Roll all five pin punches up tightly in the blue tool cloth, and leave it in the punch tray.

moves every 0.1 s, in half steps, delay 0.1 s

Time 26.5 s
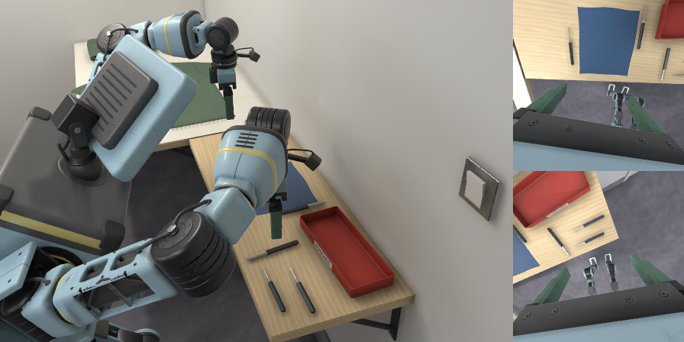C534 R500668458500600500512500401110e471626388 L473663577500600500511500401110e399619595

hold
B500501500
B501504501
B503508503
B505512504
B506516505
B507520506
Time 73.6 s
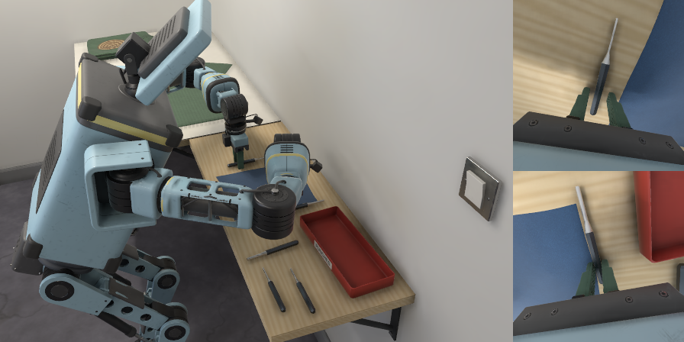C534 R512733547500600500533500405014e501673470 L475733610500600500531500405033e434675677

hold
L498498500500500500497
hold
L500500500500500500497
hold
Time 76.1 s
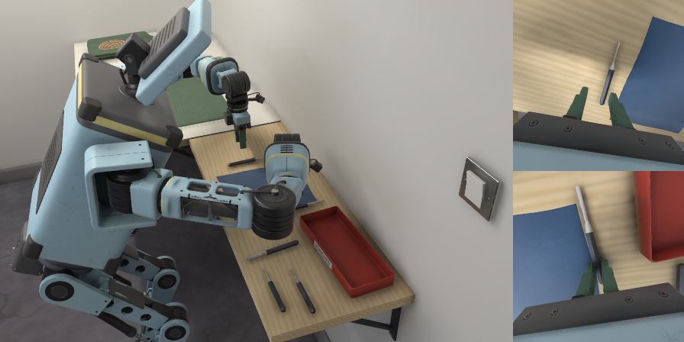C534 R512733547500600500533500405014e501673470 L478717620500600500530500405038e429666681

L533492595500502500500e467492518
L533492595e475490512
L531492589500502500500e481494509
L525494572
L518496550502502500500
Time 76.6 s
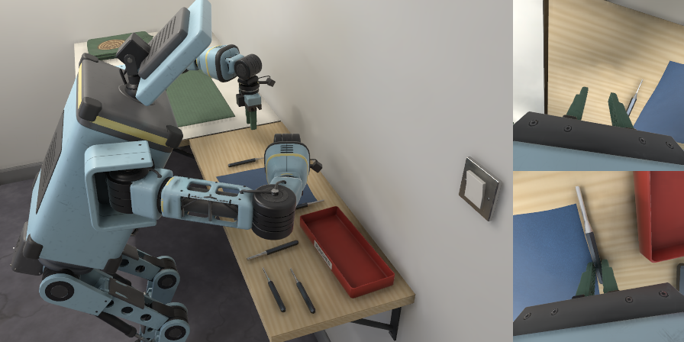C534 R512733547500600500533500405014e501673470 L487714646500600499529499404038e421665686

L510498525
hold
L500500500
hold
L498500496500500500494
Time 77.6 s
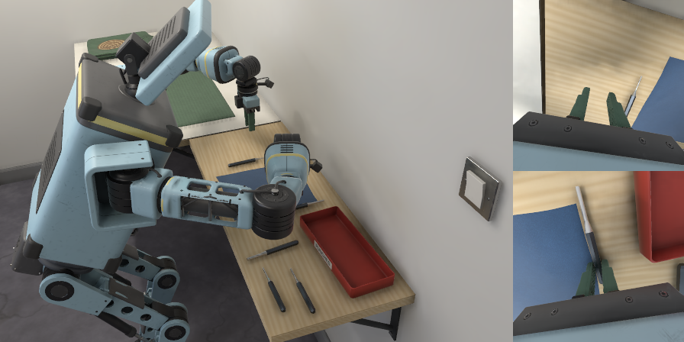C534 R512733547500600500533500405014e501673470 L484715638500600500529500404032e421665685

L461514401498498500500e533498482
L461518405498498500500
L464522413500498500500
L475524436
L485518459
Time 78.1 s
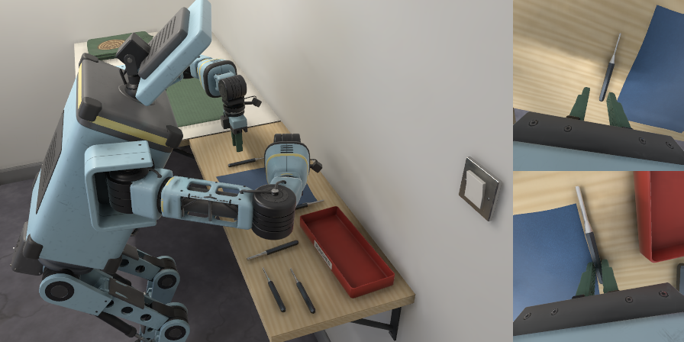C534 R512733547500600500533500405014e501673470 L473720613500600500531500405032e431667680

L491510481
L496504494
hold
hold
L512518507
L521536512
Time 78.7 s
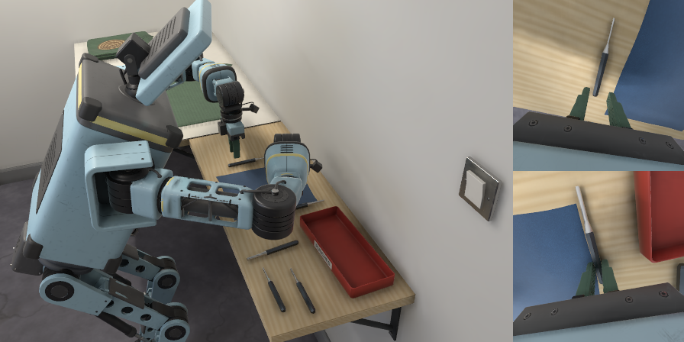C534 R512733547500600500533500405014e501673470 L472722609500600500531500405032e434668677

L517540511
L510534505
L504528502
L500526500
L500516500
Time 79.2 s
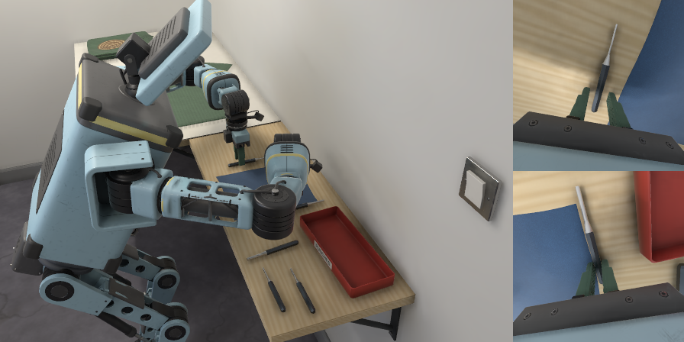C534 R512733547500600500533500405014e501673470 L476731611500600500531500405032e434673677

hold
L500500500
L500500500500500500497
hold
L500500500500500500497
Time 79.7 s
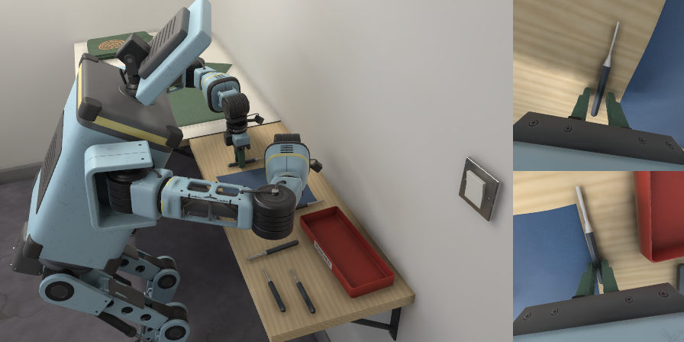C534 R512733547500600500533500405014e501673470 L476733611500600500531500405029e434674677

hold
L500500500500500500497
hold
L500500500500500500497
hold
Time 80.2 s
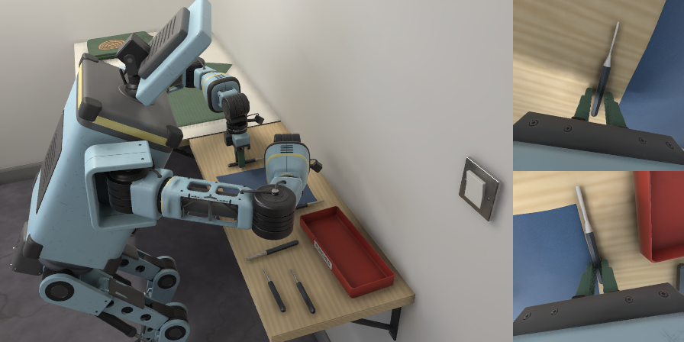C534 R512733547500600500533500405014e501673470 L476733611500600500531500405020e434675677

L500500500500500500497
hold
L500500500500500500497
hold
L500500500500500500497
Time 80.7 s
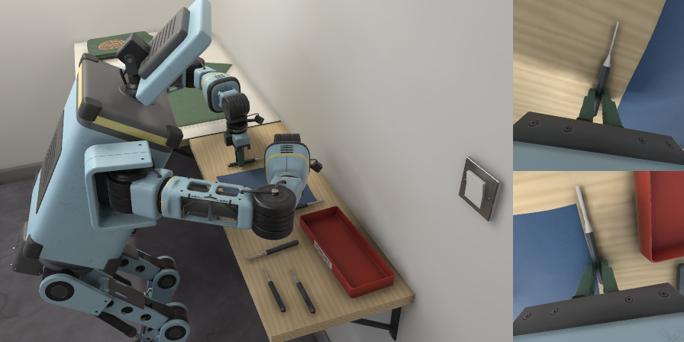C534 R512733547500600500533500405014e501673470 L476733611500600500531500405014e434675677

hold
hold
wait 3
L500472500e500476504
L502442504500500500525e500464504
L508426523
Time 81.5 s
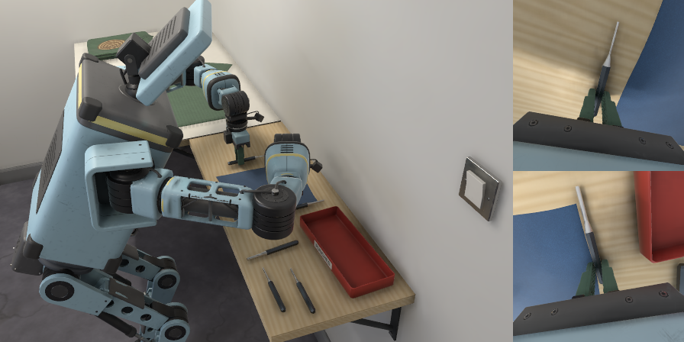C534 R512733547500600500533500405014e501673470 L476729611500600500531500405015e434673677

L513430545
L523450570500502500500
L530474586
L531488595500502500500
L531492595500504500500e467492518
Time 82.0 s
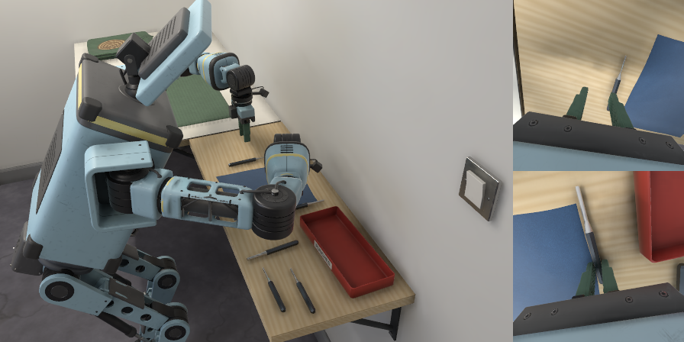C534 R512733547500600500533500405014e501673470 L481716628500600500530500405039e427666682

L529494592
L530492586
L523494570
L516496549500502500500
L508498525
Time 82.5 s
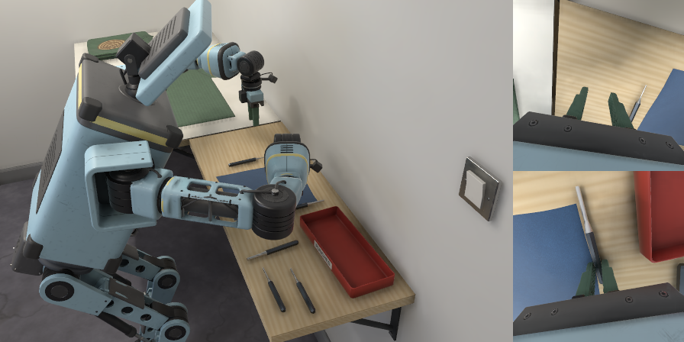C534 R512733547500600500533500405014e501673470 L489714650500600499528499404039e420665686

hold
L500500500
hold
L498500496502500500494
L488502471
L478506442500498500500
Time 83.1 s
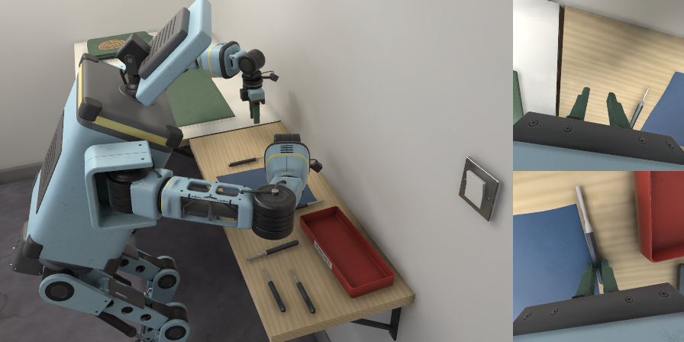C534 R512733547500600500533500405014e501673470 L489714651500600500528500404033e420665686

L470508420e515500493
L465510407500496500500e521498490
L463510401e529502484
L463512401e538504479
L465520407498498500500e538508479
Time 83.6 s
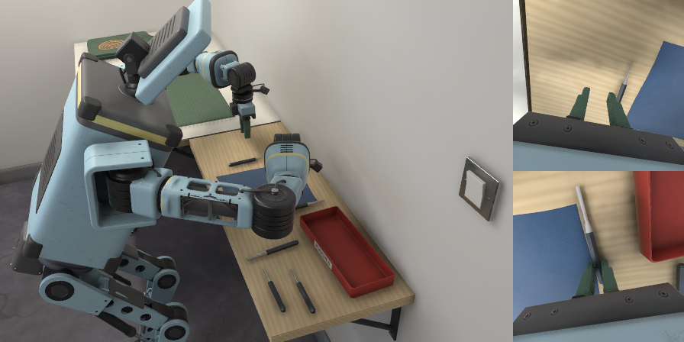C534 R512732547500600500533500405014e501673470 L480716628500600500530500405033e425665684

L466524415e540510475
L475522438
L485518461
L493512481
hold
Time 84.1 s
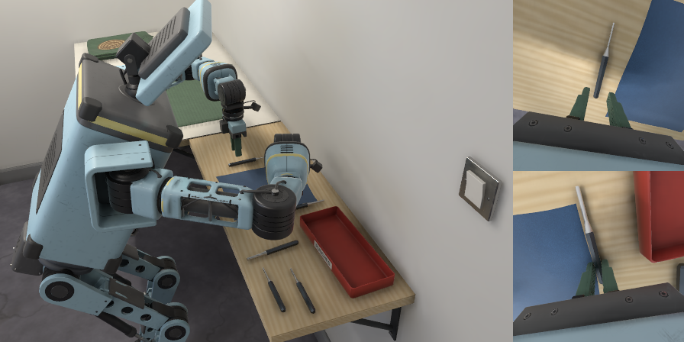C534 R512733547500600500533500405014e501673470 L473722611500600500531500405033e434668678

hold
hold
L508518505
L516536505
L512540505
L506534502500498500500
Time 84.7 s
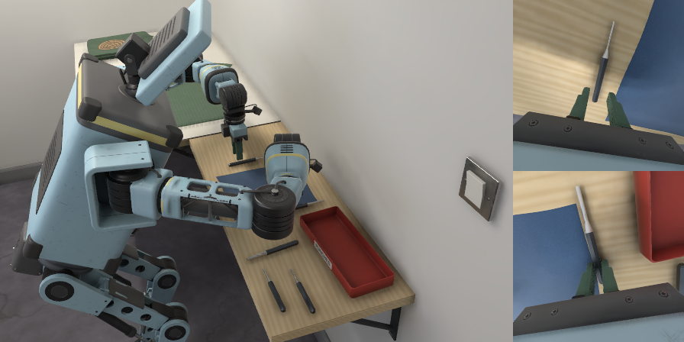C534 R512733547500600500533500405014e501673470 L475726611500600500531499405033e434670678

L502530500
L502524500
L500514500
L500504500
hold
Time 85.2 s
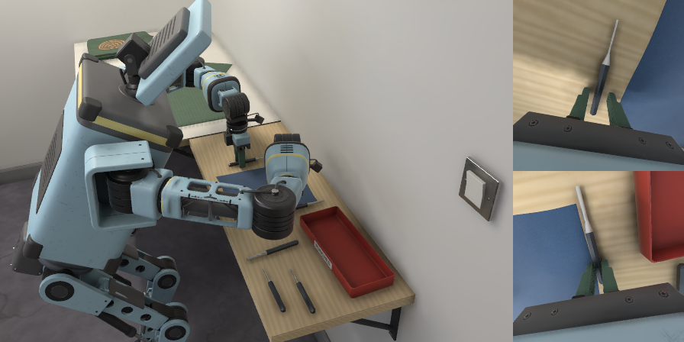C534 R512733547500600500533500405014e501673470 L476733611500600499532499405033e434674677

L500500500500500500497
hold
hold
L500500500500500500497
hold
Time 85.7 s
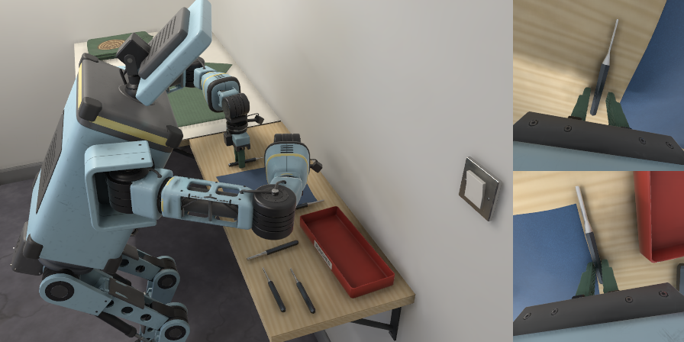C534 R512733547500600500533500405014e501673470 L476733611500600499532499405026e434674677

L500500500500500500497
hold
L500500500500500500497
hold
L500500500500500500497
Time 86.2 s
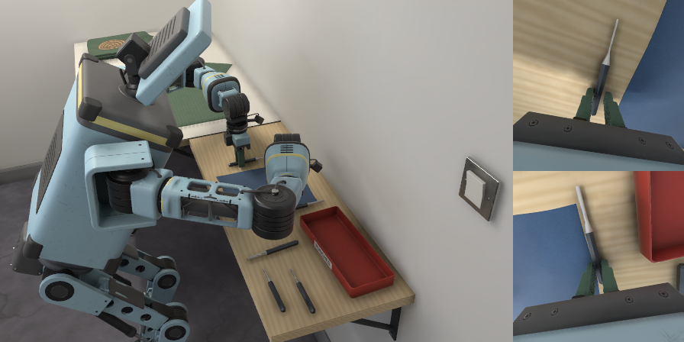C534 R512733547500600500533500405014e501673470 L476733611500600499532499405021e434674677

hold
L500500500500500500497
hold
L500500500500500500497
hold
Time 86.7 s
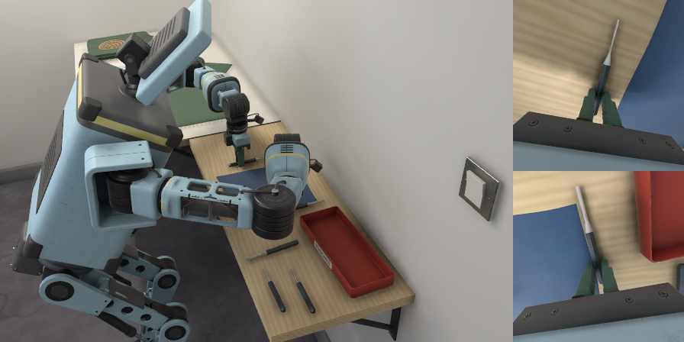C534 R512733547500600500533500405014e501673470 L476733611500600499532499405014e434674677

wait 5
L500470500
L502442504500500500525
L508428523e491458507
L515430545500502500500
L523450570
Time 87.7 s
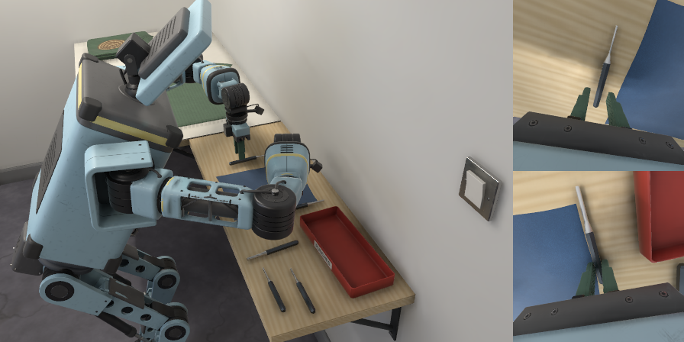C534 R512733547500600500533500405014e501673470 L476723613500600500532500405038e433669678

L528476586500502500500
L529490592
L531492593502504500500
L531492593
L529492588500502500500e475492512
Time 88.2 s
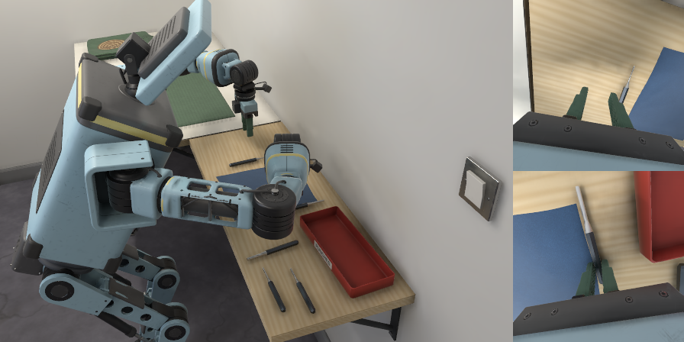C534 R512733547500600500533500405014e501673470 L484715636500600500529500404039e423666684

L523494570
L516496549
L508498525
hold
hold
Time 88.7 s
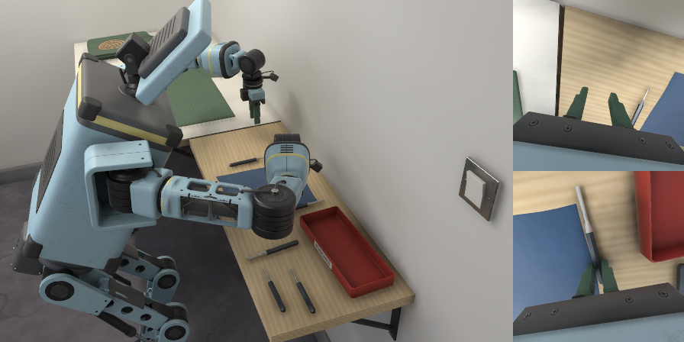C534 R512733547500600500533500405014e501673470 L490714652500600499528499404039e420665686

hold
hold
L490502471500500500494
L478506440
L470508418500498500500
L465510407e519500491
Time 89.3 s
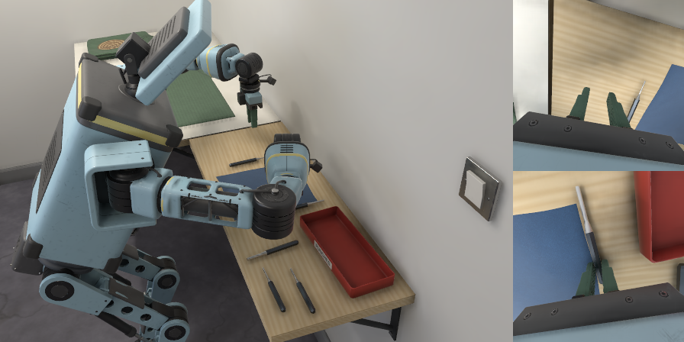C534 R512733547500600500533500405014e501673470 L486715644500600500529500404033e420665686

L461512401500498500500e529500486
L461512401500496500500e536504481
L465518407e540506477
L468522415
L475526438
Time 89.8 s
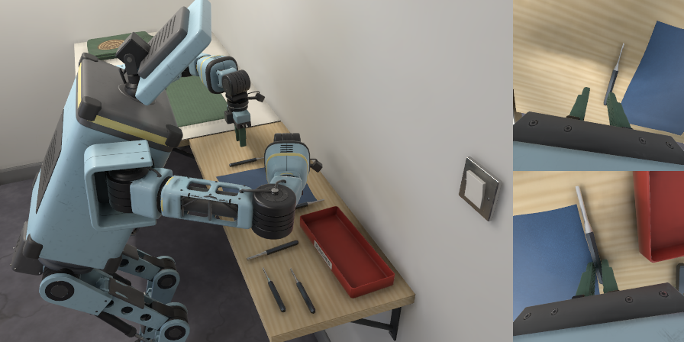C534 R512733547500600500533500405014e501673470 L476719618501600500531500405033e429666681

L485518461
L493510481
hold
hold
hold
L510518503500498500500
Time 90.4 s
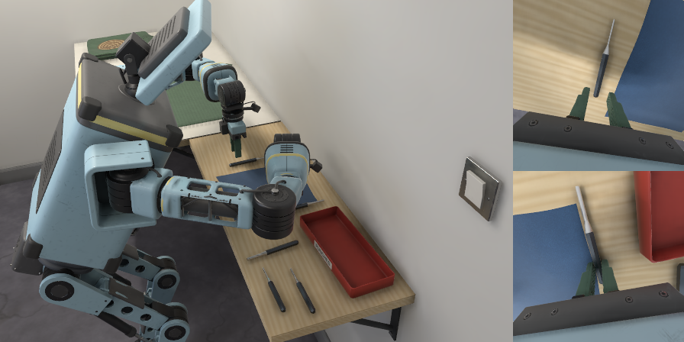C534 R512733547500600500533500405014e501673470 L473722610500600500531500405033e434668678

L518536505
L516540505
L510534503
L504530500
L500526500
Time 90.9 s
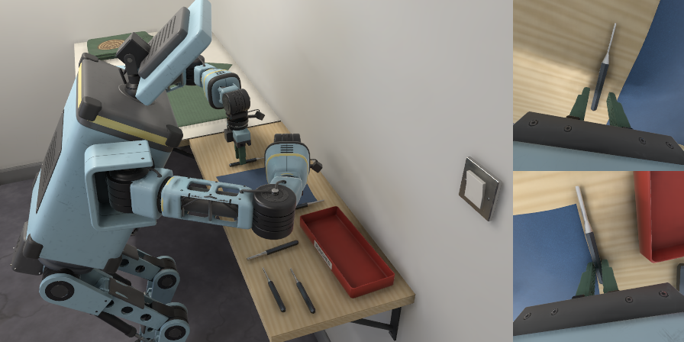C534 R512733547500600500533500405014e501673470 L476730611500600500532500405033e435672677

L500514500
L500504500
hold
L500500500500500500497
hold
L500500500500500500497
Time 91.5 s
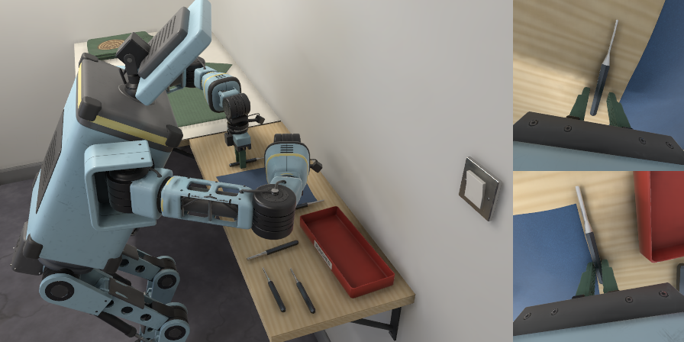C534 R512733547500600500533500405014e501673470 L476733611500600500532500405030e435674677

hold
L500500500500500500497
hold
L500500500500500500497
hold
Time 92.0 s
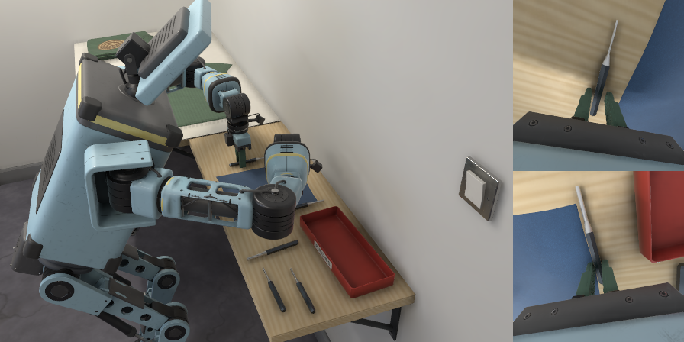C534 R512733547500600500533500405014e501673470 L476733611500600500532500405024e435674677

L500500500500500500497
hold
L500500500500500500497
hold
L500500500500500500497
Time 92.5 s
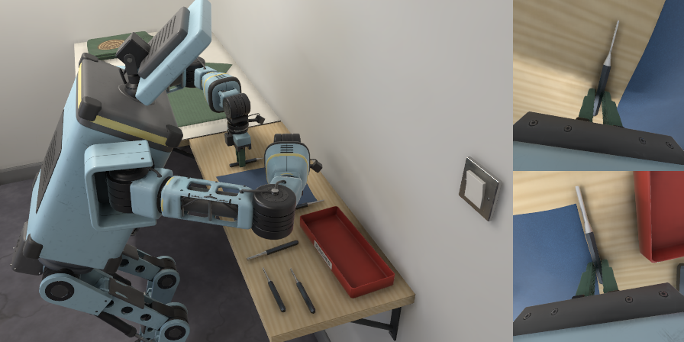C534 R512733547500600500533500405014e501673470 L476733611500600500532500405015e435674677

hold
L500500500500500500497
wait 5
L500472500
L500442504500500500525e500466504
L506426523e489456511
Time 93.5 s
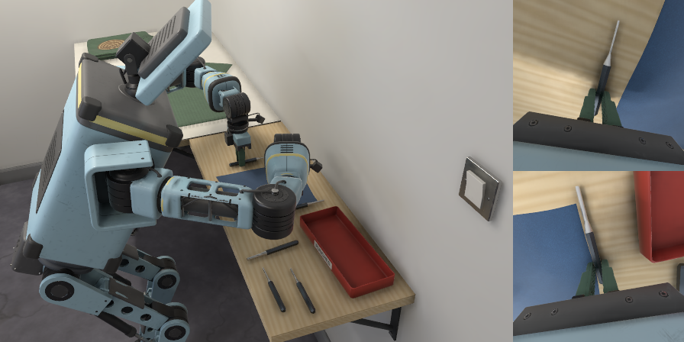C534 R512733547500600500533500405014e501673470 L476731611500600500532500405013e435673677

L515428545500502500500
L523450568
L526476586500502502500
L529490594
L529492594500502500500
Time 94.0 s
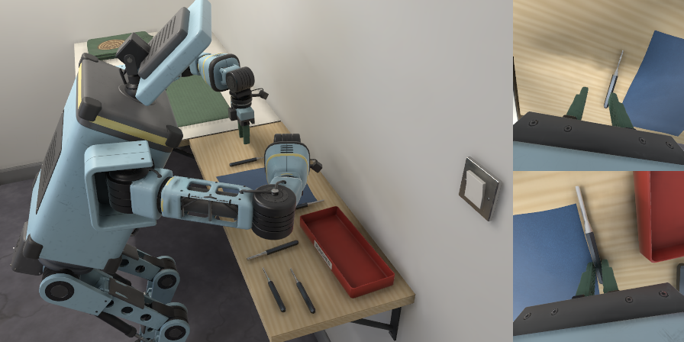C534 R512733547500600500533500405014e501673470 L481716625500600500531500405038e428666682

L529492592500504498500
L527492588e475492512
L523494572502502500500e485490507
L516496549
L508498525
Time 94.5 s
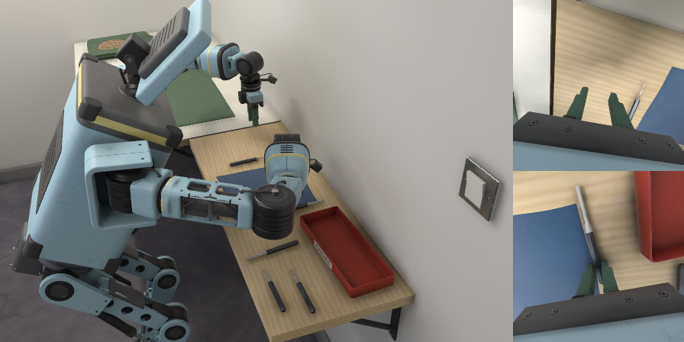C534 R512733547500600500533500405014e501673470 L489714649500600499528499404038e420665686

hold
hold
hold
L490504471500500500494
L478506440500498500500
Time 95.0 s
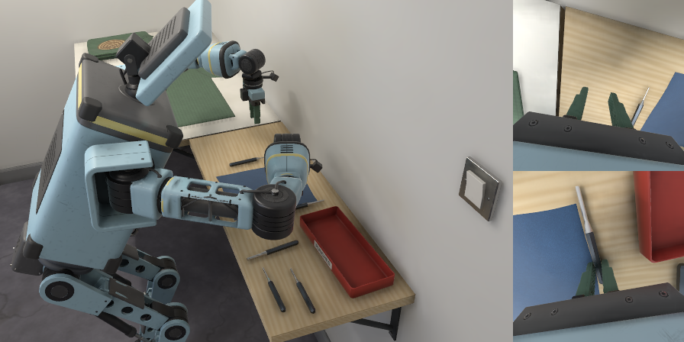C534 R512733547500600500533500405014e501673470 L489714652500600500528500404038e420665686

L470508418
L467508405500496500500
L465510401e531502484
L463514403e533500482
L465518407498498500500e540504475
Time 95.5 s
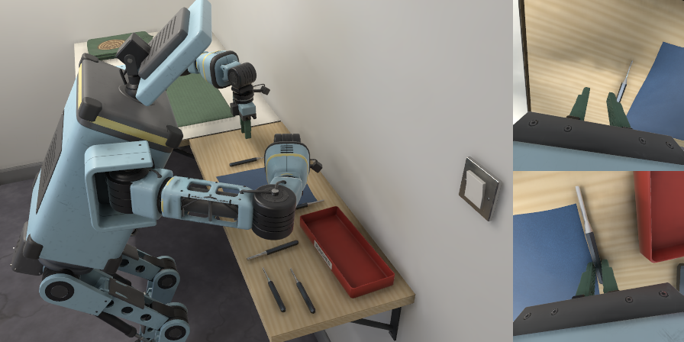C534 R512733547500600500533500405014e501673470 L481716628500600500530500405032e425666683

L468524415
L477524436500498500500
L485518461
L493510481
hold
